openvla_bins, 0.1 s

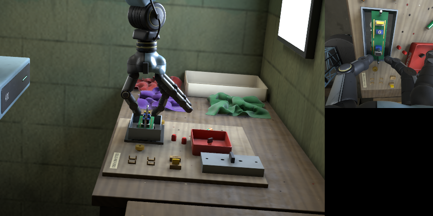R -47 4 1610, -1 97 26, 100 2 -2, 29, tips 0 -27 176, 30 123 158, 0 25 178, -30 125 157. Camera 1326, 7 -96 -26

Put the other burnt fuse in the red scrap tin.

127 136 130 128 128 128 49 128 128 128 128 128 128 128 128 128 128 128 128
